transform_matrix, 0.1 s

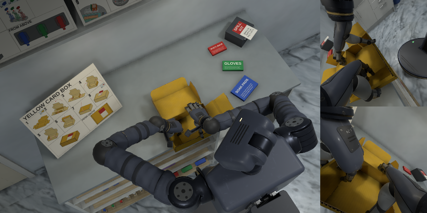R 424 -9 910, 4 6 -100, 100 -5 3, 96, tips 15 -37 106, 21 130 107, 4 130 108, -12 131 104, -31 125 83. L 415 114 896, 0 21 -98, -1 98 21, 26, tips 15 -20 125, 15 -77 126, 6 -44 74, -10 -40 66, -21 -39 59. Base. Camera -132 301 2530, 40 -11 -91, -45 -89 -9
right matrix: 0.046 0.998 0.037 0.424 0.997 -0.048 0.058 -0.009 0.059 0.035 -0.998 0.910; gripper: 0.096; thumb: 0.015 -0.037 0.106; index: 0.021 0.130 0.107; middle: 0.004 0.130 0.108; ring: -0.012 0.131 0.104; little: -0.031 0.125 0.083
left matrix: -1.000 -0.009 -0.002 0.415 -0.009 0.977 0.214 0.114 0.000 0.214 -0.977 0.896; gripper: 0.026; thumb: 0.015 -0.020 0.125; index: 0.015 -0.077 0.126; middle: 0.006 -0.044 0.074; ring: -0.010 -0.040 0.066; little: -0.021 -0.039 0.059
base: 0.000 0.000 0.000

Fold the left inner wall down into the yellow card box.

right matrix: 0.050 0.999 0.021 0.423 0.997 -0.051 0.057 -0.010 0.057 0.018 -0.998 0.904; thumb: 0.015 -0.032 0.109; middle: 0.003 0.121 0.112; little: -0.031 0.126 0.084
left matrix: -1.000 -0.009 -0.001 0.416 -0.009 0.971 0.238 0.117 -0.001 0.238 -0.971 0.894; gripper: 0.016; thumb: 0.016 -0.025 0.124; index: 0.016 -0.068 0.125; middle: 0.006 -0.044 0.073; ring: -0.010 -0.040 0.064; little: -0.021 -0.039 0.058
